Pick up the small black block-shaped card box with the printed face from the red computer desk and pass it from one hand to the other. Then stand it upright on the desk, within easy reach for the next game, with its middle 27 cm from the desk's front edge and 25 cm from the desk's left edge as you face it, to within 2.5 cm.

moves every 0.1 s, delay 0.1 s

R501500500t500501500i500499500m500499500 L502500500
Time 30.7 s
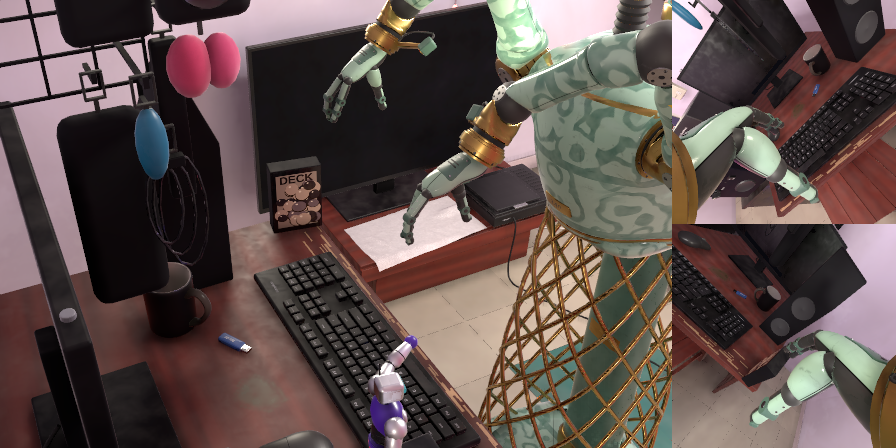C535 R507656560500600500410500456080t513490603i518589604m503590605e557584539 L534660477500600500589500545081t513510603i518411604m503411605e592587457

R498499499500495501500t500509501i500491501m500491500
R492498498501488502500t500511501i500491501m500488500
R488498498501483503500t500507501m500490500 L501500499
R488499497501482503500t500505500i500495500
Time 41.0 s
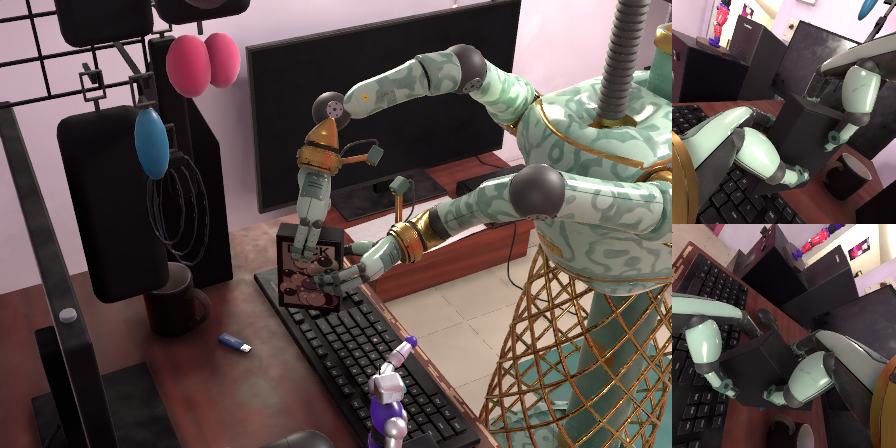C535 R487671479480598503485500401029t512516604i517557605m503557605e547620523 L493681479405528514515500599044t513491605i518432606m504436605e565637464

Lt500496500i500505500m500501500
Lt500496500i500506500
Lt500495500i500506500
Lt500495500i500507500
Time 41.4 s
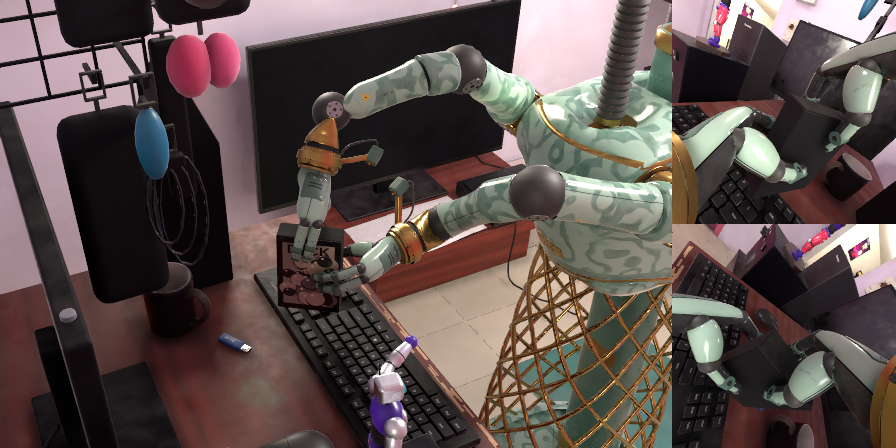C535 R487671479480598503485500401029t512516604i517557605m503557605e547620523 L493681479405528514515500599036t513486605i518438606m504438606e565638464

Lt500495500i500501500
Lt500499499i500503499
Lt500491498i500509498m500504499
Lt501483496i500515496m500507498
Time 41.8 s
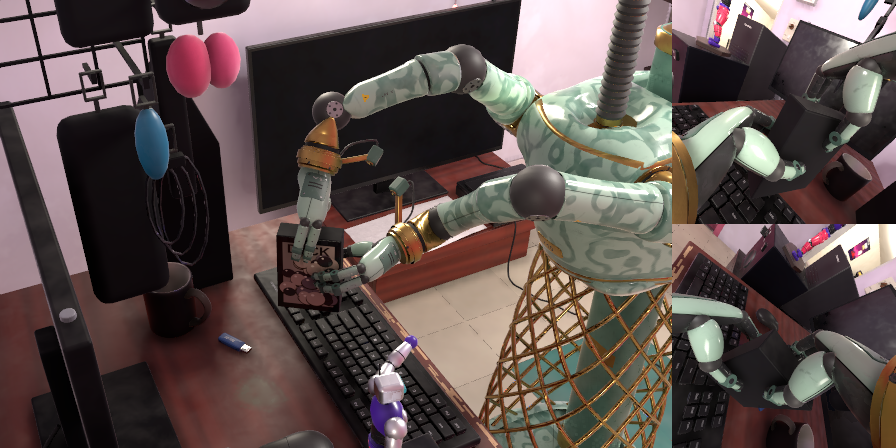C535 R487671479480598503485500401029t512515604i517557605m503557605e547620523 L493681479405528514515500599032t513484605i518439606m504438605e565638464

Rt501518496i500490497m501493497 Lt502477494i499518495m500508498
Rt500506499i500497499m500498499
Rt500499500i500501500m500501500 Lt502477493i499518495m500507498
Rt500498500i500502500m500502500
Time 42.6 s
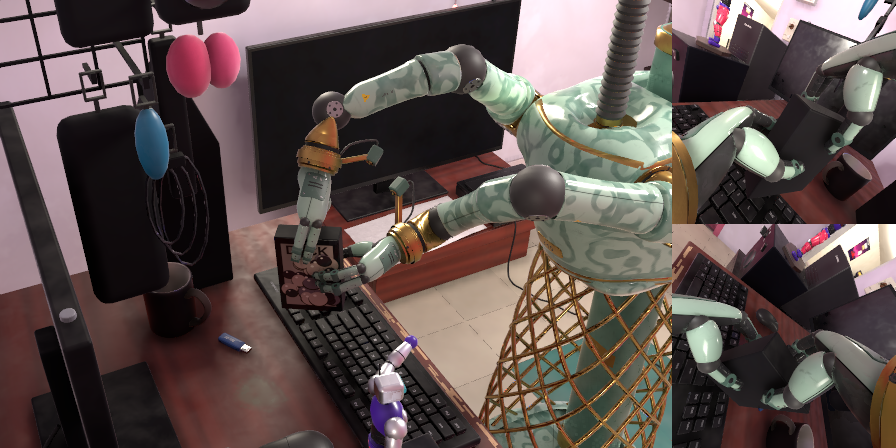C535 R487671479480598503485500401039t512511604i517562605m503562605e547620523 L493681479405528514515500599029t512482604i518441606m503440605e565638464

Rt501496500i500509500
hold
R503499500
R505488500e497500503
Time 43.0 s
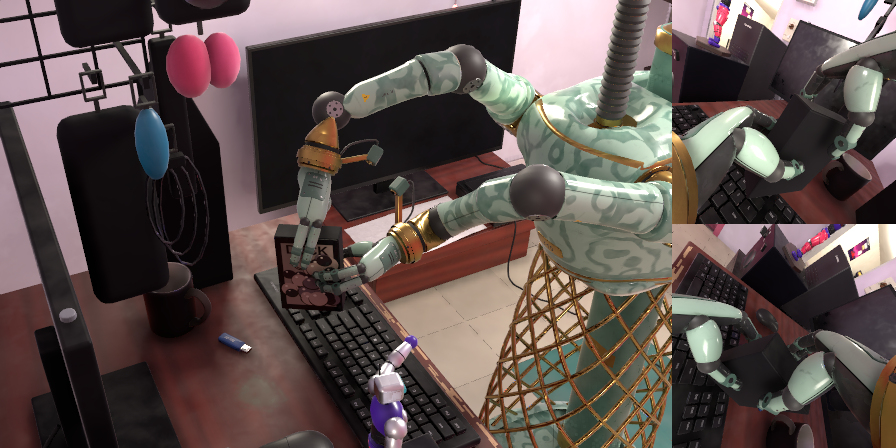C535 R487671479480598503484500401055t513505604i517573605m503573605e547620523 L493681479405528514515500599029t512482604i518441606m503440605e565638464

R508475501e500495506
R510467506
R510467513
R508478524
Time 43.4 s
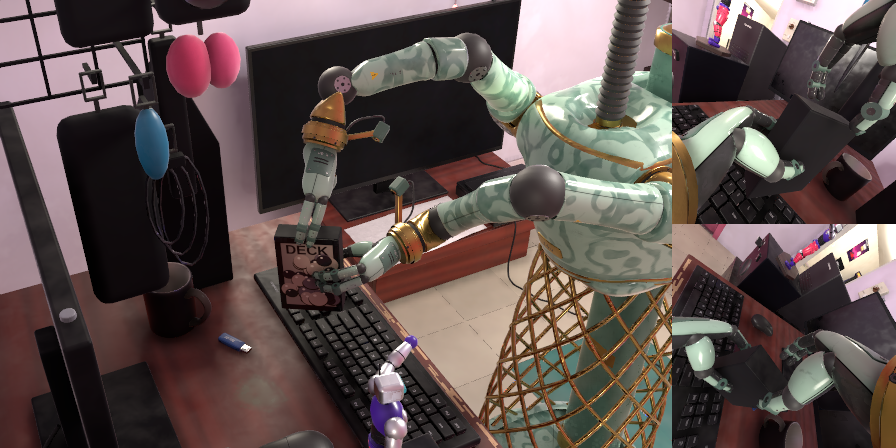C535 R490660480479598503485500401055t513505604i517573605m503573605e549617525 L493681479405528514515500599029t512482604i518441606m503440605e566638464

R506492532
R505499532
R504500527
R503500516
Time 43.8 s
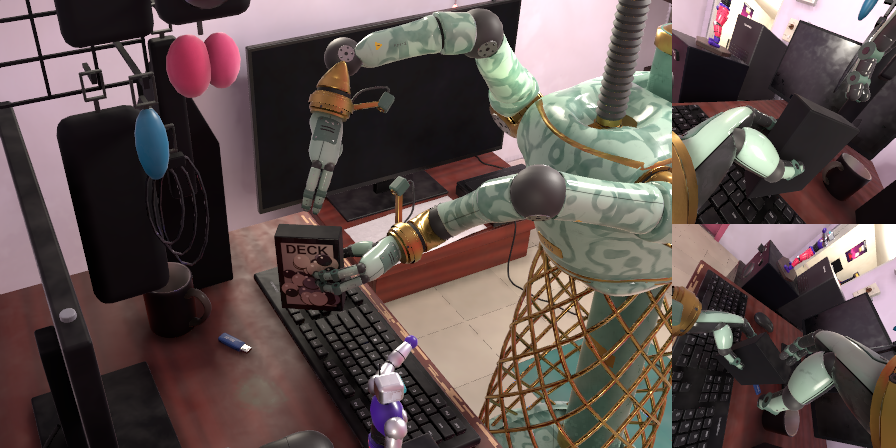C535 R491656493479598503484499401055t513505604i517573605m503573605e553610531 L493681479405528514515500599029t512482604i518441606m503440605e566638464

hold
hold
hold
hold
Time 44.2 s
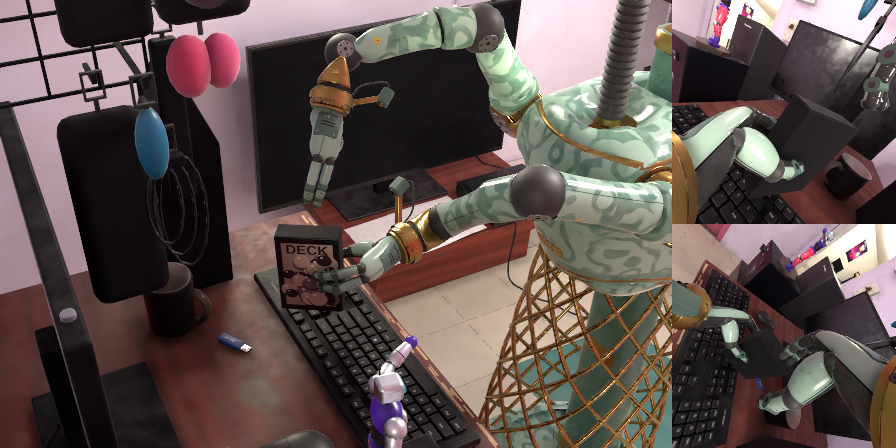C535 R491656496480598503485500401055t513505604i517573605m503573605e554608533 L493681479405528514515500599029t512482604i518441606m503440605e566638464

hold
R503500501
R504500501
hold
R503500499
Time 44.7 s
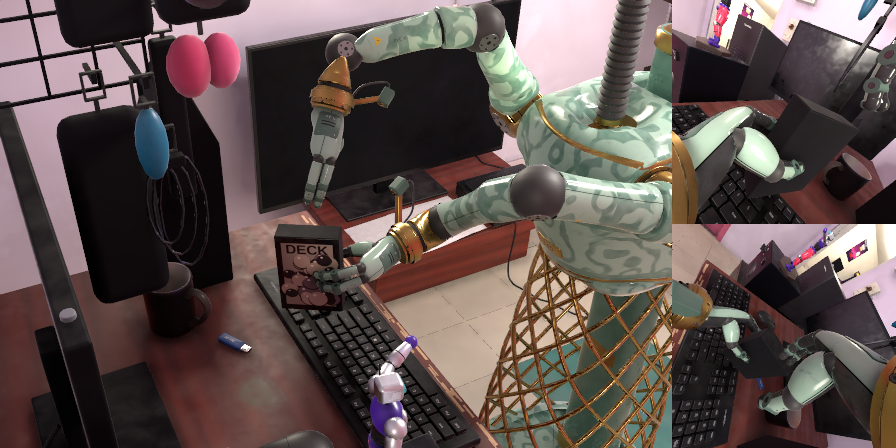C535 R492656496480598503484500401055t513505604i517573605m503573605e554608533 L493681479405528514515500599029t512482604i518441606m503440605e566638464

hold
Lt504477493
L499500495
L493502486500501501500
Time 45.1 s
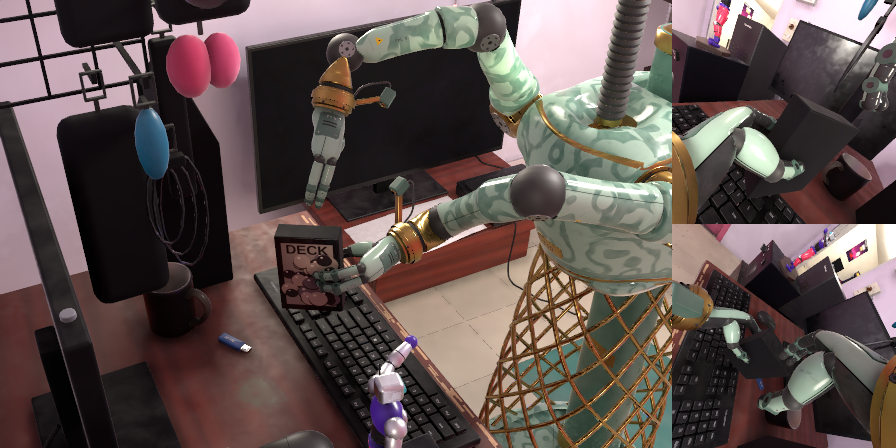C535 R492656496480598503484500401055t513505604i517573605m503573605e554608533 L493681479405528514515500599029t512482604i518441606m503440605e566638464

L488503476
L483504467500501501500
L480504462501502501500
L479504460501502502500
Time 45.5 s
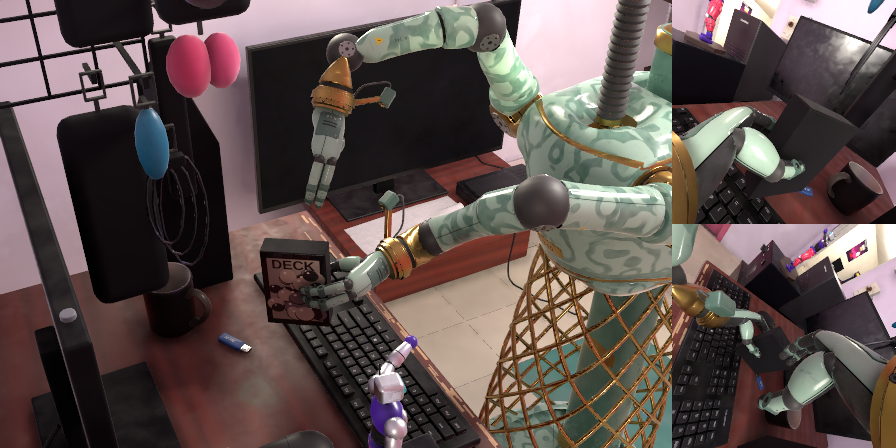C535 R492656496480598503484500401055t513505604i517573605m503573605e554608533 L487682469405527515516500599029t513482604i518441606m503440605e566640459

L480505462
L482507465500501501500
L486511470501501501500
L490517478501501501500
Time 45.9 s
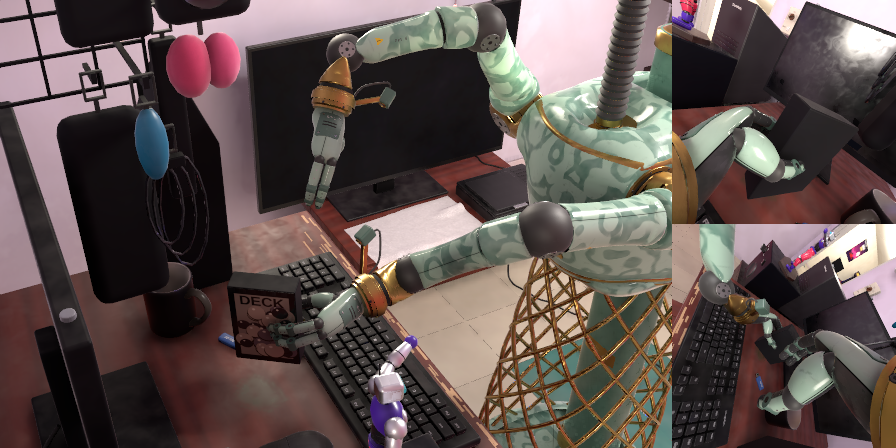C535 R492656496480598503484500401055t513505604i517573605m503573605e555608533 L477685453405525518519499598029t513482604i518441606m503440605e566646454

L494521486
L498521494
L501517498500500501500
L503513500
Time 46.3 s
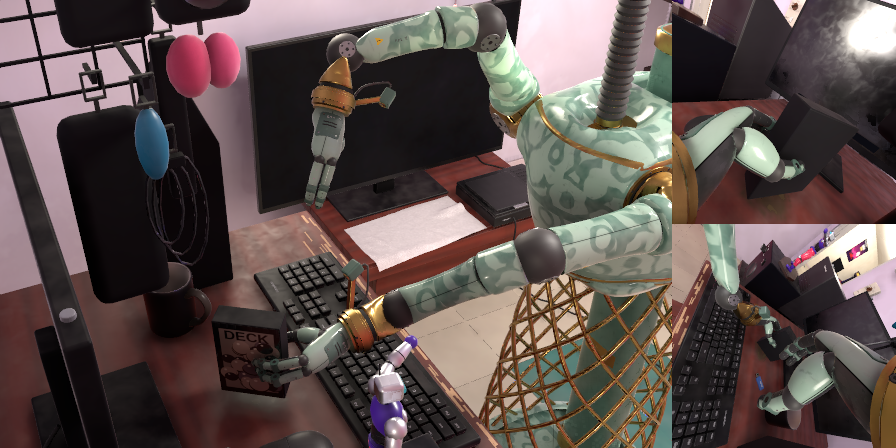C535 R492656496480598503484500401055t513505604i517573605m503573605e555608533 L473694446405524519520499598029t513482604i518441606m503440605e566656454

L503508501
L503503500
L503500500
hold
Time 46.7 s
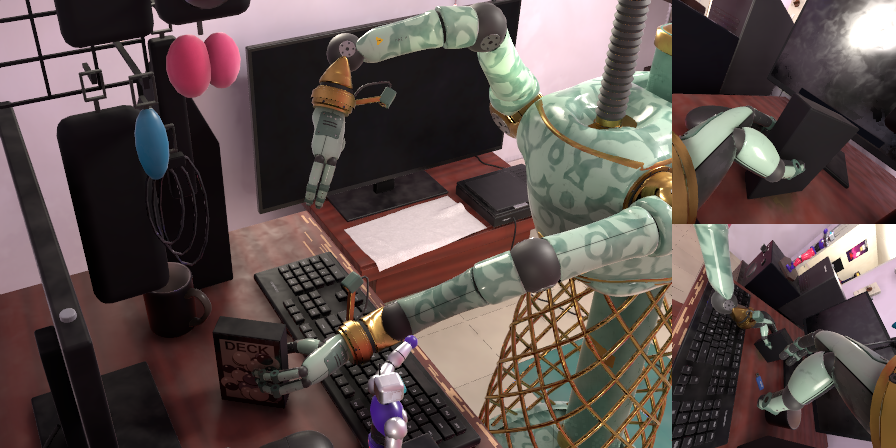C535 R492656496480598503484500401055t513505604i517573605m503573605e555608533 L473698446405523520520499598029t513482604i518441606m503440605e566660455

hold
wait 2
L504499500
hold
hold
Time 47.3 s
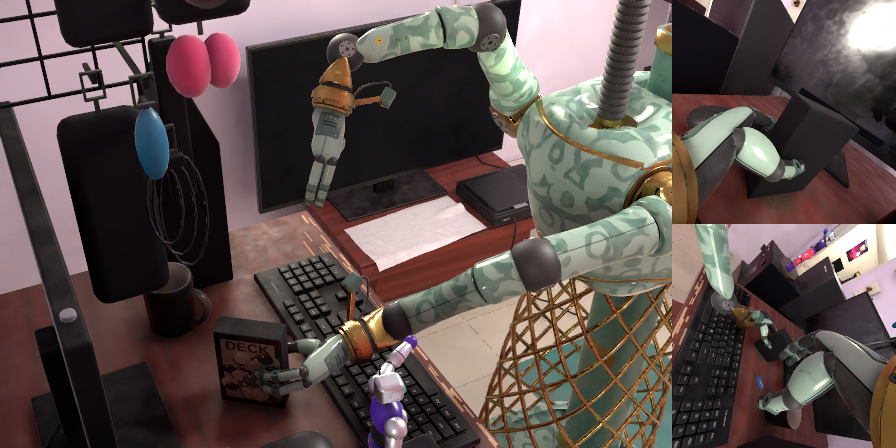C535 R492656496480598503484500401055t513505604i517573605m503573605e554608533 L473698446405523520520499598029t513482604i518441606m503440605e566660455

Lt501481496i499515496m500505499
Lt500493499i500506499m500502500
Lt500501500i500499500m500499500
Lt501501500i500498500m500498500
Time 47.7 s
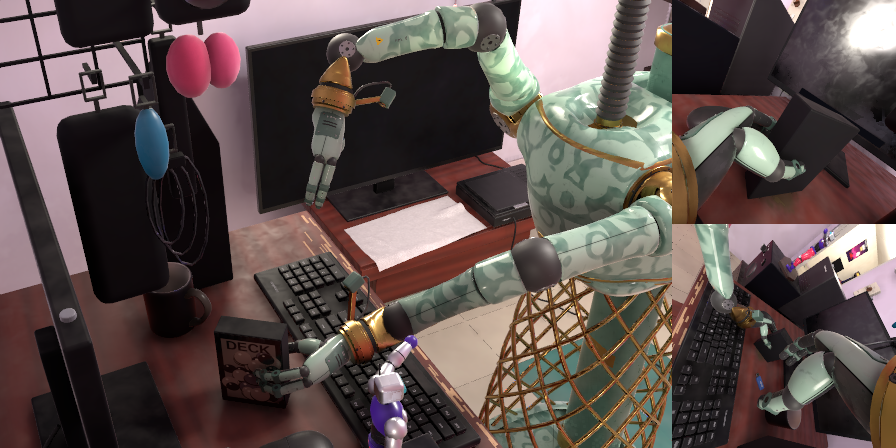C535 R492656496480598503484500401055t513505604i517573605m503573605e554608533 L474698446405523520520499598031t513484605i518441606m503440605e566660455

Lt501502500i500497500m500497500
Lt500503500i500496500m500496500
Lt500510500i500488500m500489500
Lt500511500i500488500m500490500
Lt500507500i500492499
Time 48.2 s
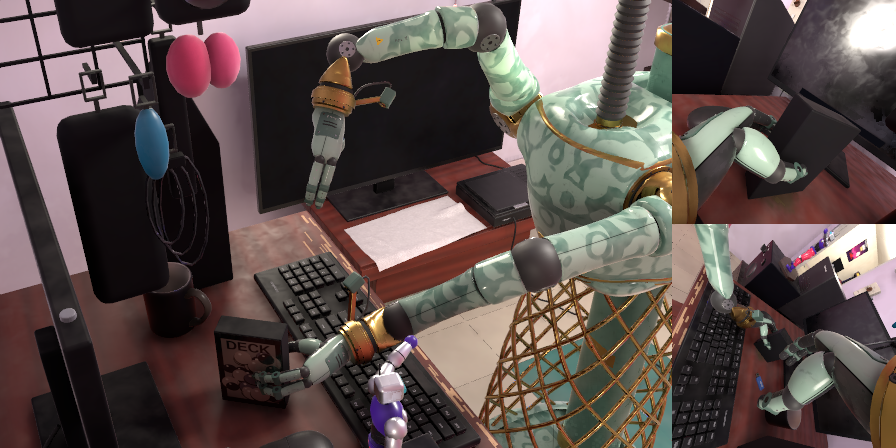C535 R492656496480598503484500401055t513505604i517573605m503573605e554608533 L474698446405523520520499598042t513488605i518434606m503434605e566660455

Lm500497500
L504499500
L514497498
L526493495
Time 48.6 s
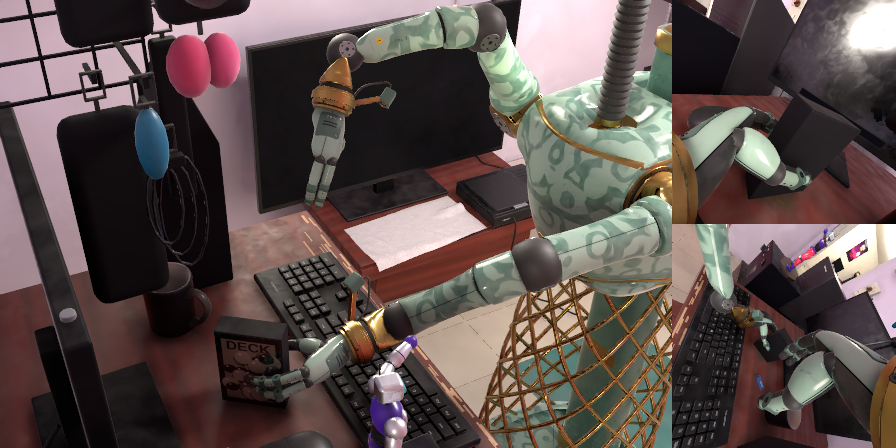C535 R492656496480598503484500401055t513505604i517573605m503573605e554608533 L474698445405523519520499598056t513495605i518426605m503427605e566660455

L538488492
L545484490
L545481491
L542480492
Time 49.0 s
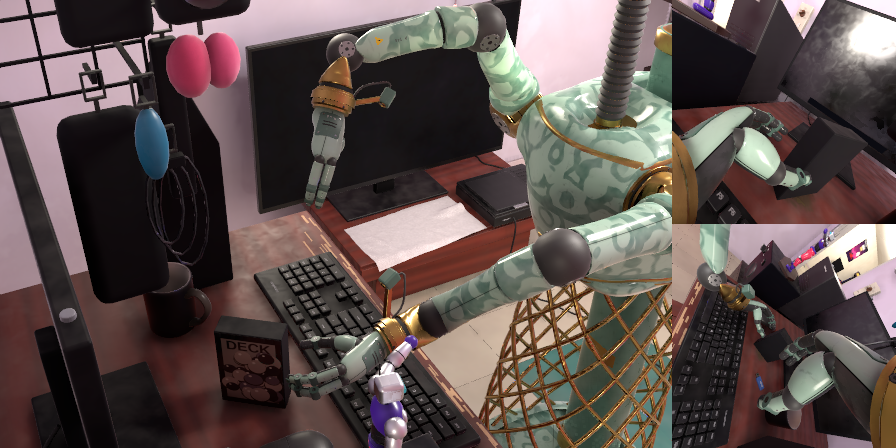C535 R492656496480598503485500401055t513505604i517573605m503573605e554608533 L489693442405523519520499598057t513495605i518426605m503427605e571647443

L536482493
L529484494
L518490497
L507496500
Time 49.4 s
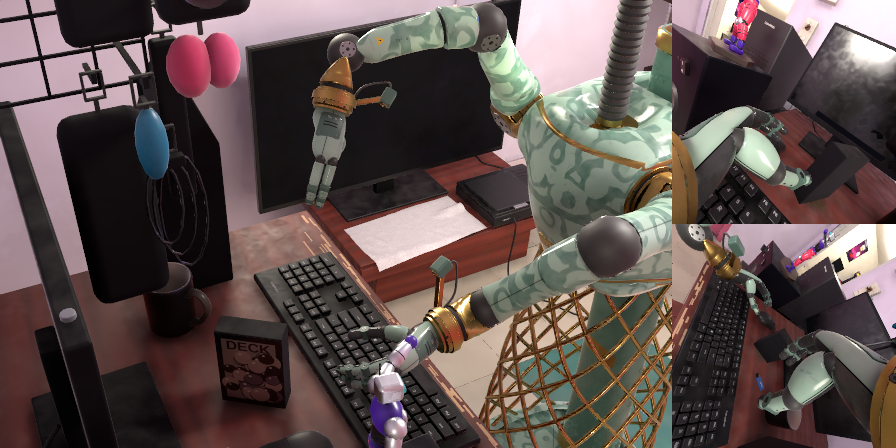C535 R492656496480598503485500401055t513505604i517573605m503573605e554608533 L504685439405523519520499598057t513495605i518426605m503427605e581637435

hold
hold
hold
hold
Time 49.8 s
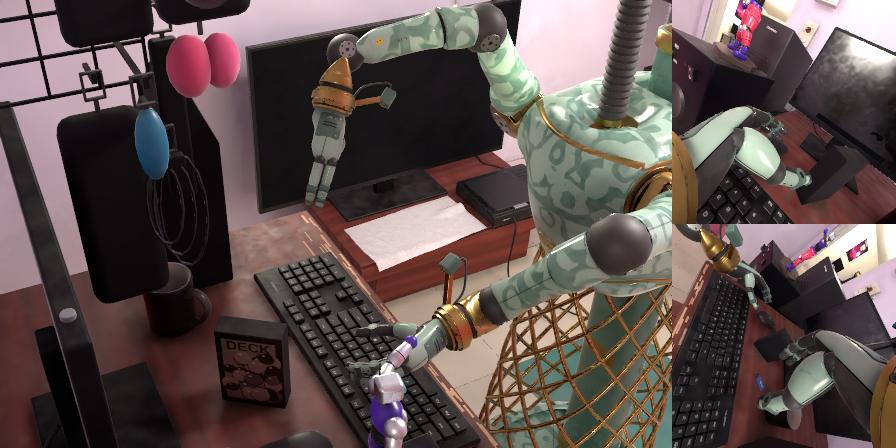C535 R492656496480598503484500401055t513505604i517573605m503573605e554608533 L506685439405523520520499598057t513495605i518426605m503427605e582636434

L500499501
hold
hold
hold
hold
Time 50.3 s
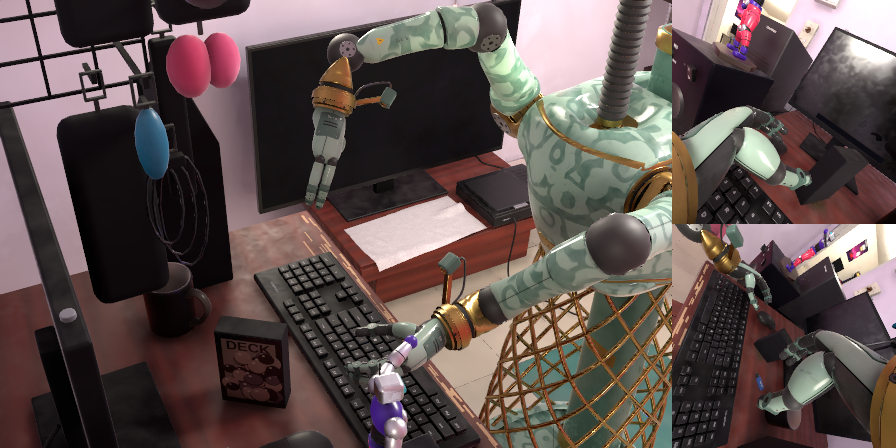C535 R492656496480598503484500401055t513505604i517573605m503573605e554608533 L506684439405523520520499598057t513495605i518426605m503427605e582636434

hold
hold
hold
hold
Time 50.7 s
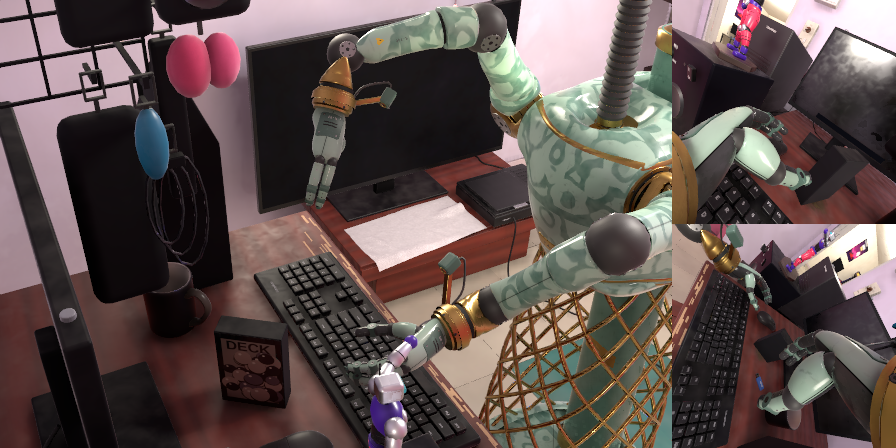C535 R492656496480598503484500401055t513505604i517573605m503573605e554608533 L506684439405523520520499598057t513495605i518426605m503427605e582636434

hold
hold
hold
hold
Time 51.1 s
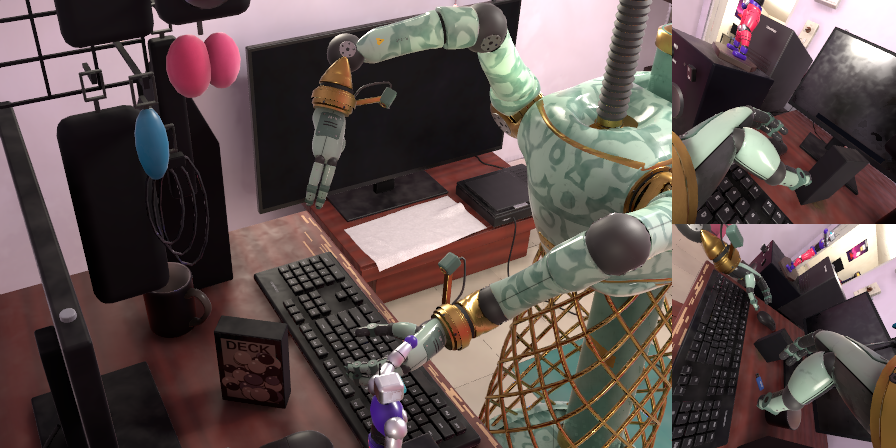C535 R492656496480598503484500401055t513505604i517573605m503573605e554608533 L506684439405523520520499598057t513495605i518426605m503427605e582636434

done
